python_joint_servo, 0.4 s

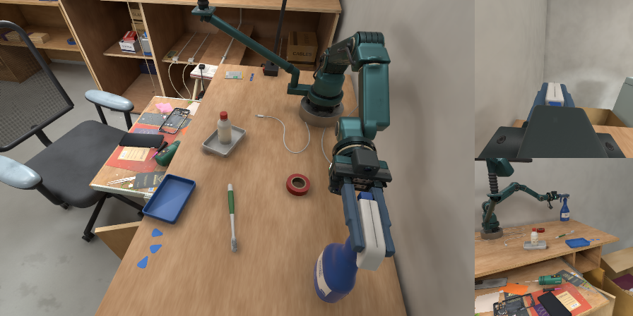R joints -4 52 69 7 -33 -6, 602 -13 250, 100 0 3, 0 -100 0, 24. Camera 762 -156 557, -66 -13 -74, -19 98 -1
arm.servo_j([-0.071, 0.905, 1.202, 0.128, -0.568, -0.111])
arm.gripper.move(0.024)

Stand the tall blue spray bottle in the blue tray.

arm.servo_j([-0.072, 0.894, 1.195, 0.131, -0.557, -0.114])
arm.gripper.move(0.012)
